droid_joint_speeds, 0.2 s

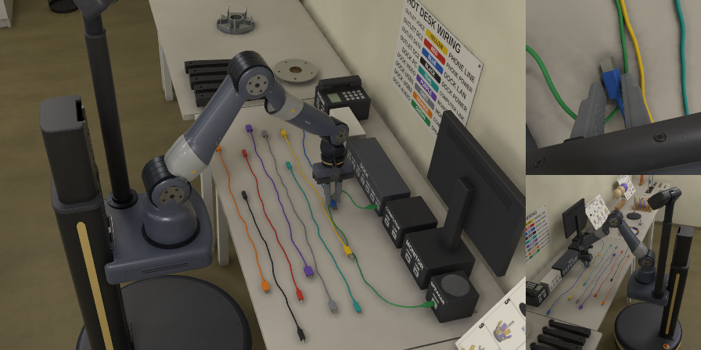R joints -5 44 83 -15 54 104, 542 -1 23, 2 -21 -98, -100 -2 -1, 19. Torso joints 383. Base. Camera -40 -1261 1280, 21 73 -65, 97 -26 2

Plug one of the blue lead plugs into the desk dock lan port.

[0.00, 0.00, 0.00, 0.00, 0.00, 0.00, 1.00, 0.000, 0.000, 0.000, 0.00]
